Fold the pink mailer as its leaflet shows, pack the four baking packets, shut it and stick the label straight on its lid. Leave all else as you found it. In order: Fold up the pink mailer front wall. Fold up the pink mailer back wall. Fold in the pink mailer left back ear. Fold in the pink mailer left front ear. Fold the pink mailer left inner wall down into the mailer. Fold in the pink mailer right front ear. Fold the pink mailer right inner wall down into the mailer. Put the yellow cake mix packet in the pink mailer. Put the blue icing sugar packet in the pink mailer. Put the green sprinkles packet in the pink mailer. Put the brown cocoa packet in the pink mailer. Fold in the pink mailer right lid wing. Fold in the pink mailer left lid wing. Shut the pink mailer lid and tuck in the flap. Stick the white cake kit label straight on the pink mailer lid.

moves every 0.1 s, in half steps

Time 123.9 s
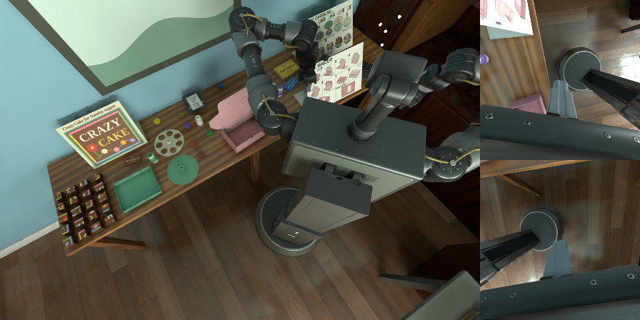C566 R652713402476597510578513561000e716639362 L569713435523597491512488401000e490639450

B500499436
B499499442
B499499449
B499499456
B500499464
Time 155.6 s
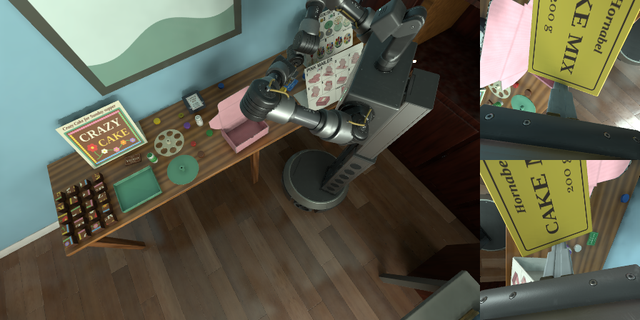C566 R533728461477596518421471555000e569632498 L508728423475596515578529445000e503638362

B500500512
B500500514
B500500515
B500500516
B500500517
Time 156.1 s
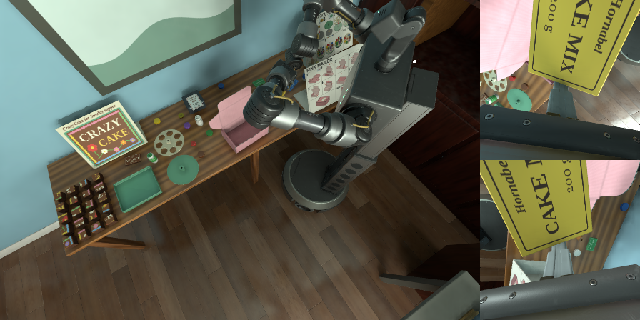C566 R530728455476596517419471551000e565632495 L507728417474596514581529450000e506638355

B500500518
B500500517
B500500517
B500500516
B500500514
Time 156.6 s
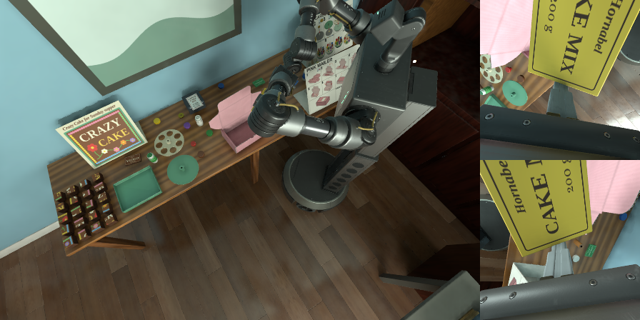C566 R528728449475596515416471546000e559632491 L507728409474596513584529455000e509638348

B500500512
B500500510
B500500508
hold
B500500502
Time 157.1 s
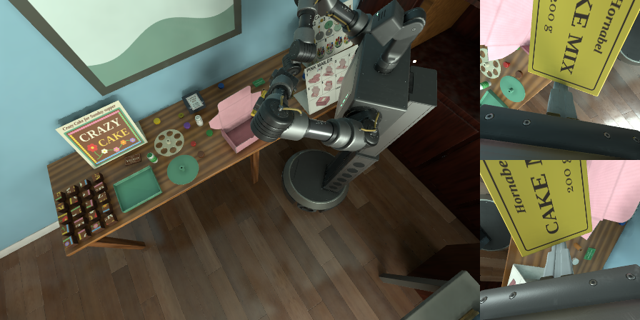C566 R527728446475596514415471543000e557632488 L507728406473596512585529457000e511638344

B500500503
B500500506
B500500510
B500500514
B500500516
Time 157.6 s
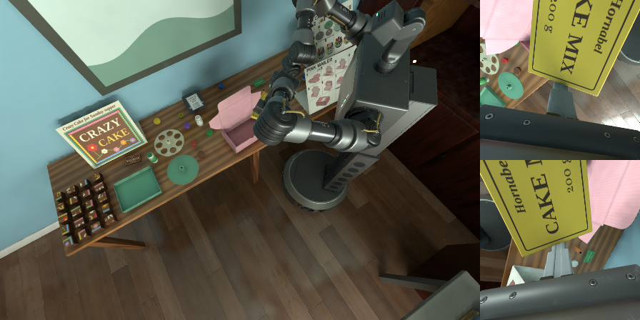C566 R526728443475596514413471540000e555632486 L507728402473596511587529460000e513638340

B500500516
B500500515
B500500513
B500500509
B500500505
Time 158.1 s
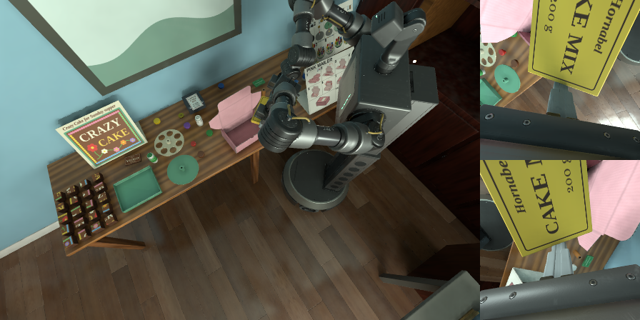C566 R524728438474596512411471537000e551632482 L508728396472596510588529464000e517638335

hold
hold
R495502491 L502502514504504499500
R488524493496508499500 L485524521501510496500
R478548496493516496500 L465548529500518494500
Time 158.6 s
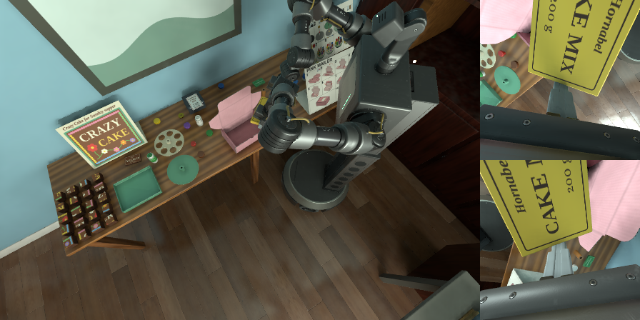C566 R524731438475596513412472540000e550634482 L506730397474596510587528460000e516639334

R470566498490522495500 L450564535498524492500
R465568500490522495500 L445566539498524492500
R466568499493522496500 L449566540498524492500
R470566498493522496500 L453564541498526492500
R472564496491524496500 L455564540498526492500e482546539
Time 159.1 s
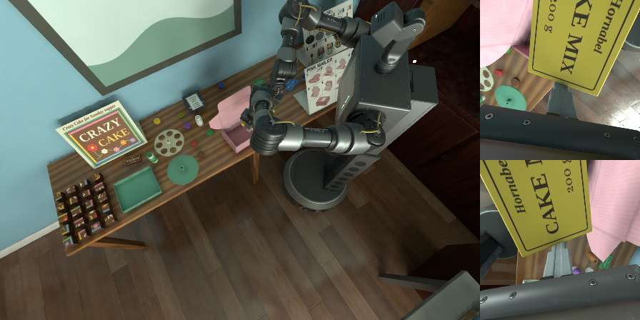C566 R517748440484598513420480557000e543648483 L492747403482598509579520443000e509654340

R469564494491524496500 L455566540498526492500
R465566495491522496500e483558499 L453568541498524492500
R463568496491522496500e486554494 L454568542497524490500
R462566497491524496500 L456568542497526490500
R463564496491524496500 L458568543498526492500
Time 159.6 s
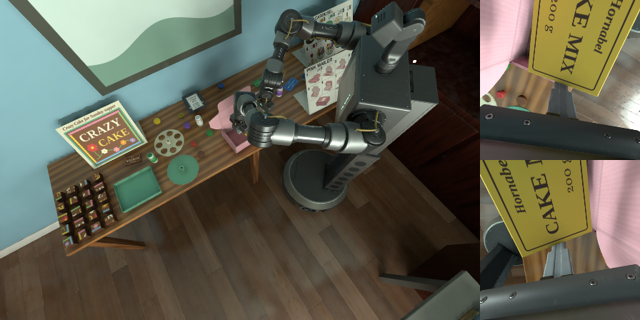C566 R511764441492599510432487573000e539662482 L478763410490599507568512428000e506665353

R465564495491524496500 L462568542498526492500
R465564495491522496500 L464570542498524492500
R468568497493516498500 L473574537500518492500
R473572500496510501500 L486576531500512494500
R481574499 L498578523
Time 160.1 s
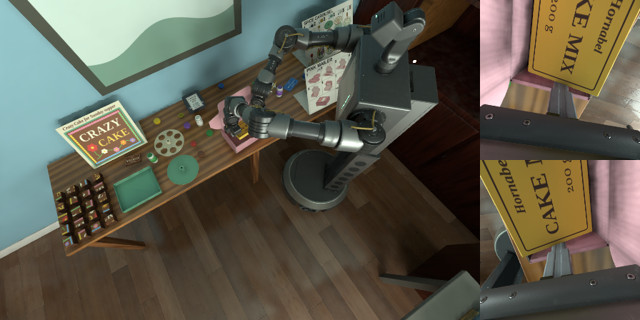C566 R505782442498600507443493582000e537678480 L469781416495600505558507418000e507680369

R484576501 L504580522
R485576500497500505500 L507582519
R485576500 L509580518
R488562495 L512566513
R491546492 L515552508
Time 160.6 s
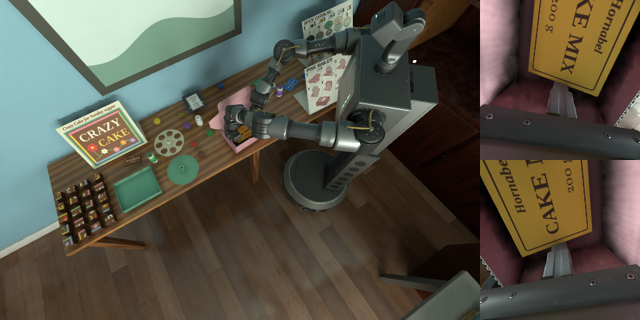C566 R504800443498600507443493582000e538693477 L468799417495600505557507418000e509695376

R493532490 L517538508
R493524492 L517528510e507532504
R492514494 L515518510
L513510511
R495502497 L509504508
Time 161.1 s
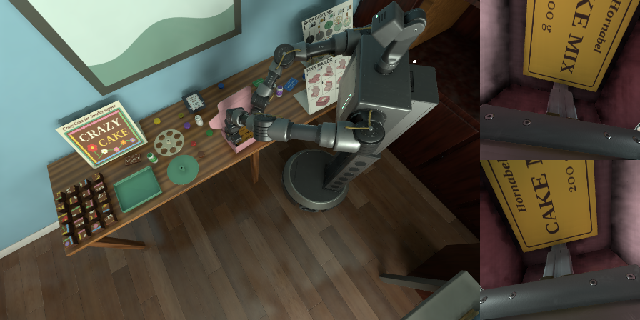C566 R505804443497600507443493582000e538697476 L468803417495600505557507418000e511701377

R498502501 L504504505
R503502503 L499504502
R508502506 L496504499
hold
hold
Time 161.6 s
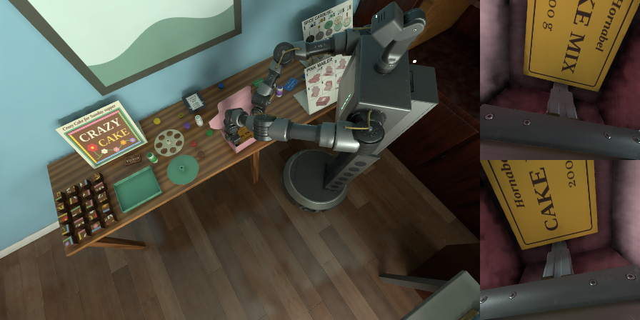C566 R506804444496600506443493582000e538697478 L468804417496600506557507418000e511702378

L499498498
hold
hold
hold
R502454499 L502454499
R501410498 L501408498
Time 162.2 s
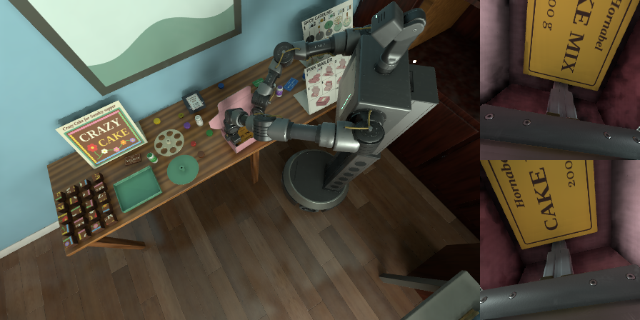C566 R506802444496600506443493582000e538696479 L468802417496600506557507418000e510700376

R501378498 L501376496
R510384499 L510382493
R533402513495500504500 L521396488501490498500
R561428530491500505500 L534414482502478493500
R582452547486500508500e525460614 L549432475504466491500
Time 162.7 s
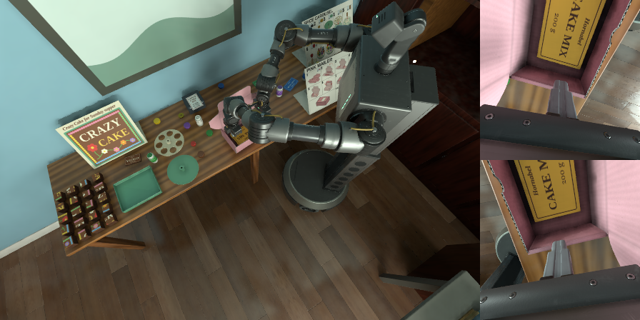C566 R512777446493600503443494582000e538678492 L471775414496600507562507422000e506680364

R592466552484500509500 L559442475505462490500
R592474561482500511500 L564446469505460490500
R586476567484498511500 L562448470505460488500
R566480585488498508500 L561448468505458488500
R546486601e569488615 L562448470505458488500
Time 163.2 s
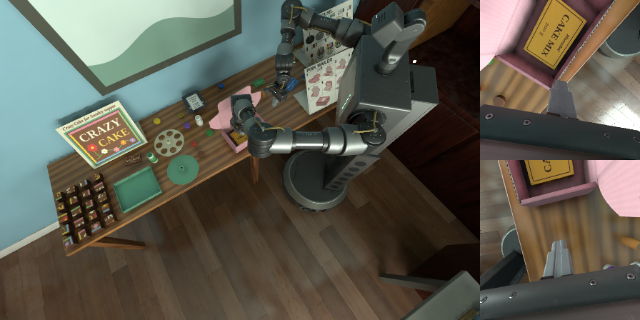C566 R532770462484598490443499582000e549674522 L486761407501599511585505447000e505674346

R520492613 L562448470505458488500e509466437
R504494615 L562446470505458488500e512460440
R498498617 L564448469505458488500e514466440
R504500615500500500514 L562448470505460488500e515474437
R522508612500496500512 L562448470505460488500
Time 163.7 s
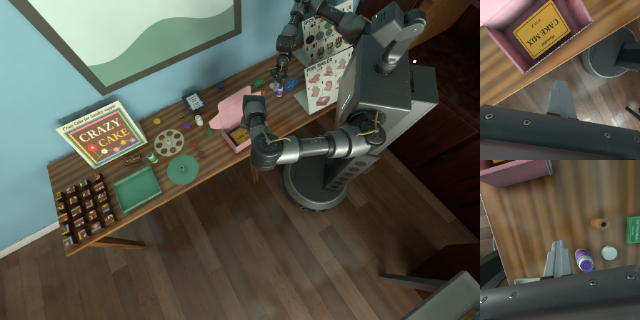C566 R534768490485598489442500582000e568672546 L500748400504599517598499480000e508666330

R539516607500490500527 L562448470505458488500
R557524596500484500500 L563446472505458488500
R571528588500482500531 L562448470505460488500
R580532581500480500500e607518554 L562446470505460488500
R581532579500480500522 L558452471505462488500
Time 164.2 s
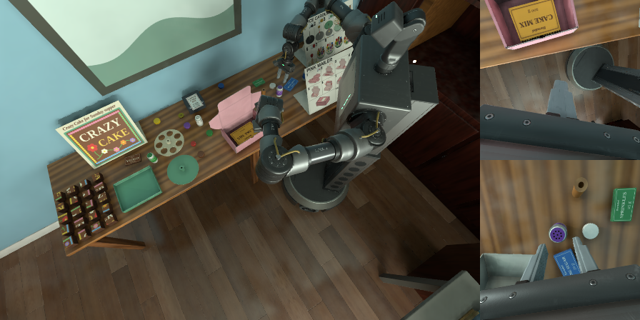C566 R548774513486598487433500574043e593677563 L515735393506597523599491514000e514661316

R582532576502480499500 L540466480504474493500
R582532576502480499516e618534533 Le508496485
R581532579500480500500e620530526
R574530576500482500500
R550520550 L501500502499500498500
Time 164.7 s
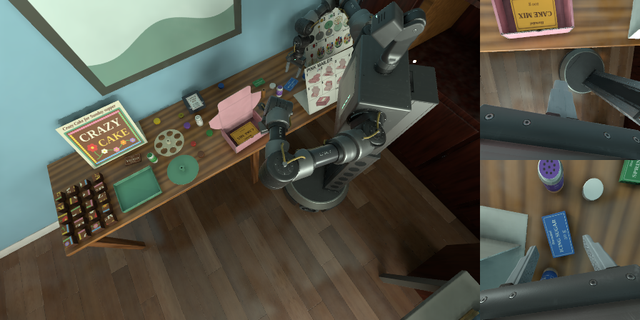C566 R568782533489598485421500562073e621683571 L520731390506597525596488525000e516659312

R522508519
hold
hold
hold
hold
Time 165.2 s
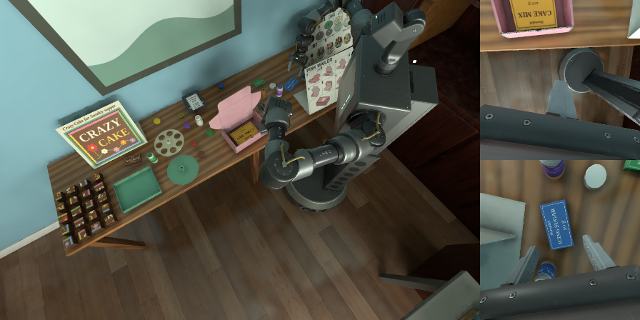C566 R570783535489598485420500560073e625684571 L520731390507597525596487525000e516659312

hold
R501500502 L501498502
R498500501
L500500500
R500500500500498500500
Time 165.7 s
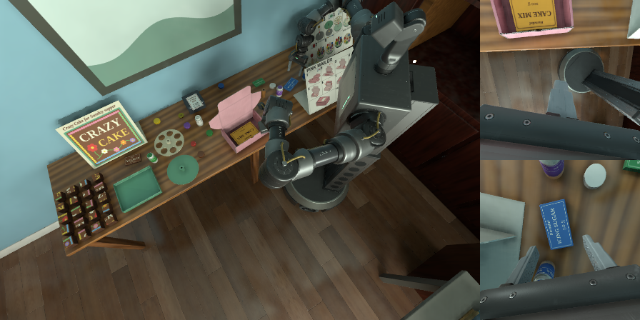C566 R570783535489598485420500560073e624684571 L520731391507597525596487525000e516659312

hold
hold
R495524489
R489550478500502500500
R486568473
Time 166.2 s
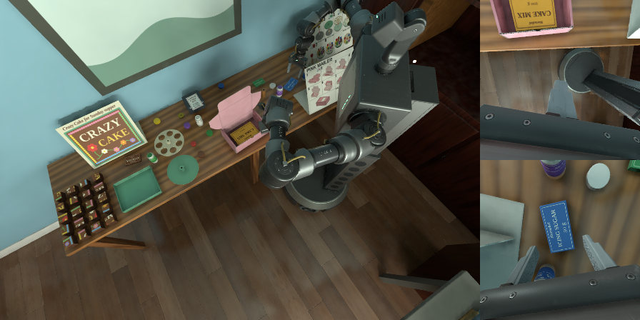C566 R569788533489598485420500560073e621685571 L521731390506597525596487525000e516659312

R486566475501502502500
R490560480
R494552487e477534492
R496542493e486530494
R497532497
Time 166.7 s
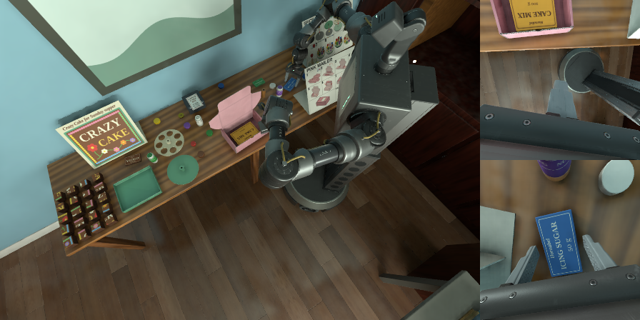C566 R567802529488598485420500561073e613694569 L520731391506597525596487525000e516659312

R498518499
hold
hold
R502498499500500500472
hold
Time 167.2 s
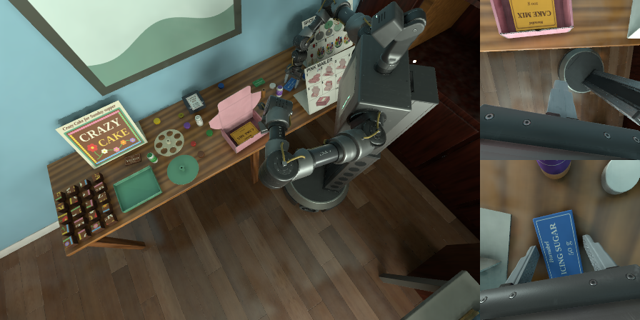C566 R567804529488598485420499561073e612695568 L520731391506597525596487525000e516659312

hold
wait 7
R499498498
hold
hold
hold
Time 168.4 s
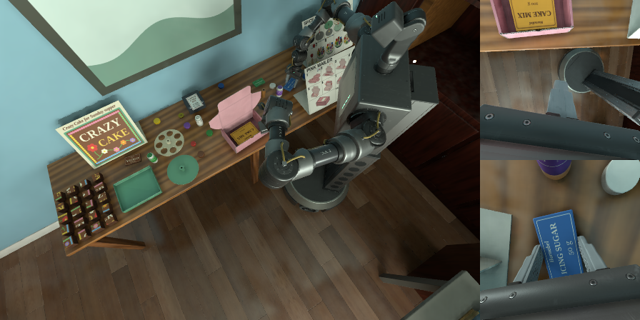C566 R567804529488598485420499561057e612695568 L520731391506597525596487525000e516659312

R500454500
R500408500
R498376499
R493380492
R469402472499508498500e477458498
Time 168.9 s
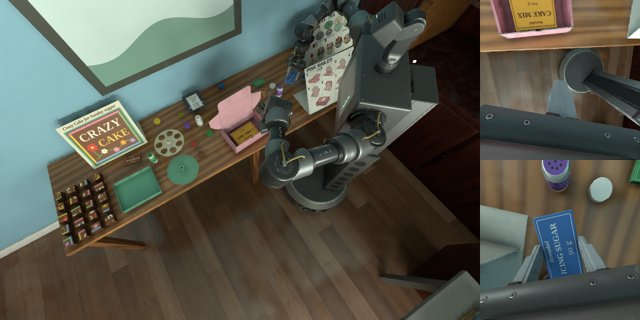C566 R566784528488598485421499561057e618686570 L520731391506597525596487525000e516659312

R442428450499516498500e430464489
R420454432499520498500e394474479
R411468424500522500500e382480465 Le501500502
R408474420500522500500
R412474419500522500500
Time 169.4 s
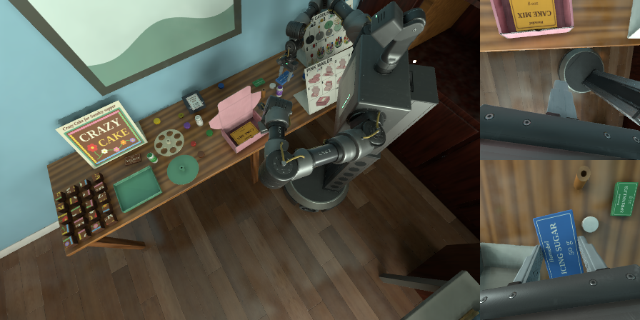C566 R548772513486598487431500573057e595680564 L520731391507597525596487525000e516659312

R421476413498524501500
R431482405499522502500
R452488393501514502500e396486428
R471492386500506500500
R492498379
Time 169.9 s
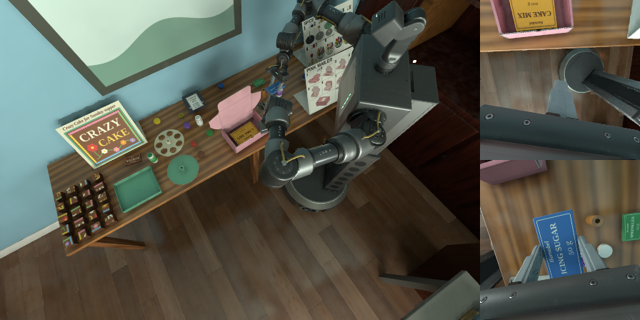C566 R534768488484598489443500582057e568677547 L520731391506597525596487525000e516659312

R504502378
R507502379
R499502380e421502392
R483502382e427500386
R469500384e438500385
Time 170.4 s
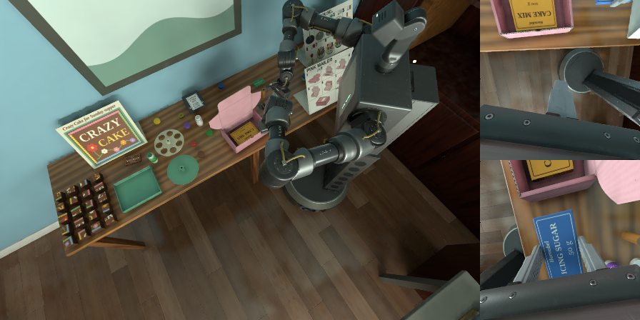C566 R533769459484598489443500582057e549678522 L520731391506597525596487525000e516659312

R455498388e449504390
R443500396e460502397
R423504414
R406508435
R391514461
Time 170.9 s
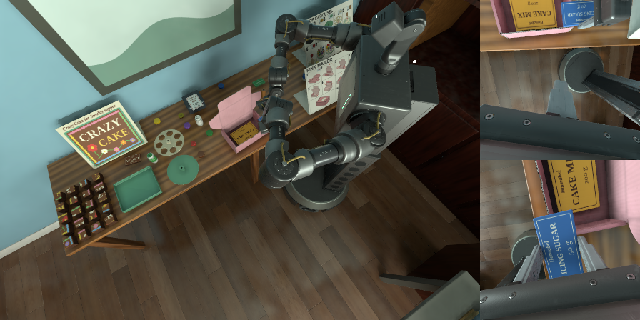C566 R518770435485598489443500582057e540679498 L520731390506597525596487525000e516659312

R385522483
R388534501e491522453
R398544507e494526452
R429564508
R464582504
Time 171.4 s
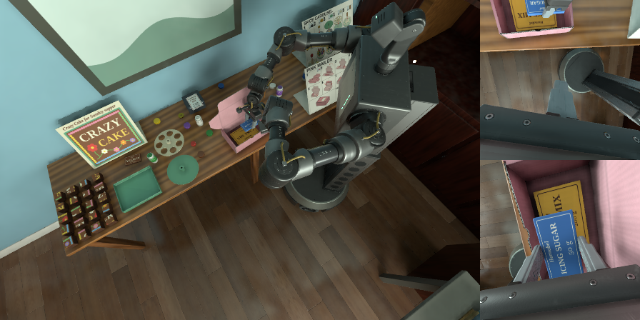C566 R493779433485598489443501582057e538686485 L520731390506597525596487525000e516659312

R488594503
R497594505
R502572506
R501548504501500502514
R501520502501500502512
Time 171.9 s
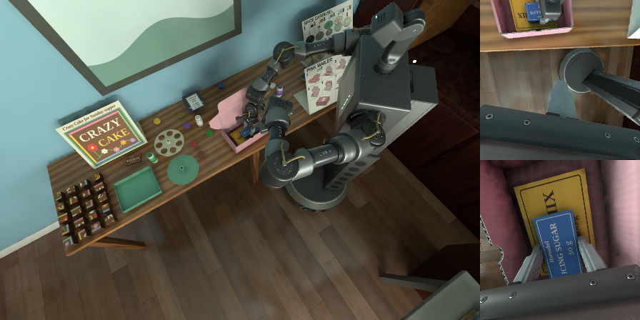C566 R491798433484598489443500582057e539700480 L520731391507597525596487525000e516659312

hold
R501500502
hold
hold
hold
hold
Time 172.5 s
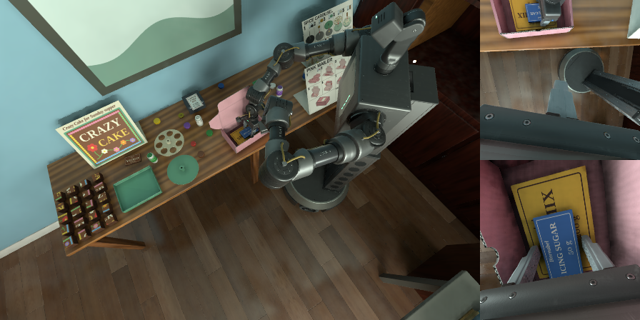C566 R491799433484598489443500582069e539701480 L520731390507597525596487525000e516659312

R500456500e494464508
R500412500e492434521
R501382502e492412529
R514392506
R540416524
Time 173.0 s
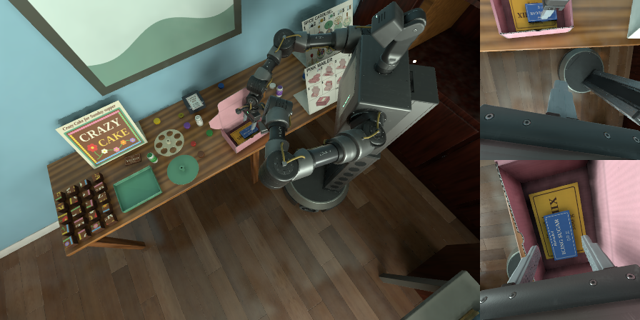C566 R493778434483598489443499582069e538687485 L520731390507597525596487525000e516659312

R570446540
R591472555
R596482558
R601488560e526484584 Le499500498
R600488558
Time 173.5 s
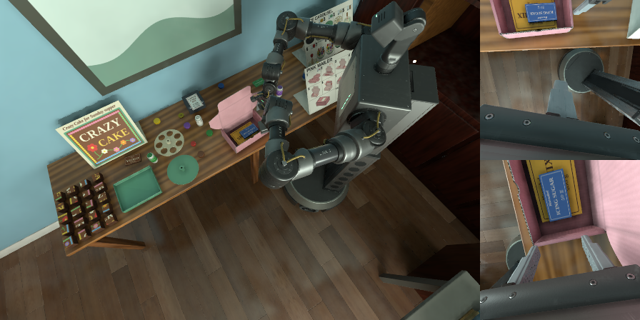C566 R515771447483598489443499582069e542681506 L520731391507597525596487525000e516659312

R596488560
R592488567
R577490580
R560494593
R535496606e566490598
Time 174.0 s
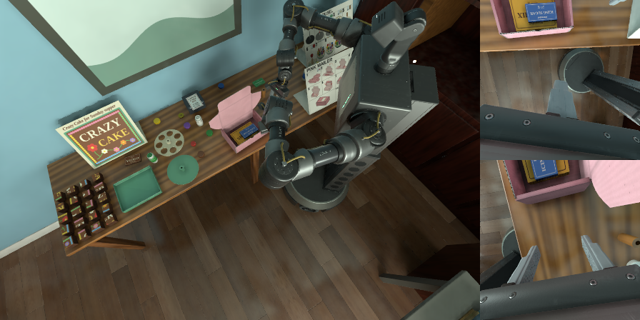C566 R533769466483598489443499582069e552678527 L520731390507597525596487525000e516659312

R511498611
R495498614
R489502613
R485504613
R482508611e566500554
